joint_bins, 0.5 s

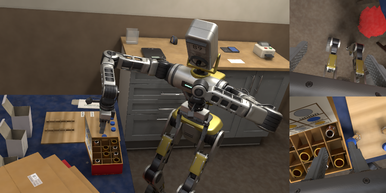R joints 104 46 -106 94 -88 85 -86, 494 -249 132, 8 -11 -99, -73 -69 2, 40. L joints 111 42 -85 110 -68 102 -109, 376 147 263, 0 0 -100, 0 -100 0, 110. Torso joints 363. Base. Camera 1339 521 995, -72 -47 -50, -59 80 11

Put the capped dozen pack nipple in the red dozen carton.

128 116 121 125 122 144 203 93 128 128 128 128 128 128 128 255 128 128 128 128
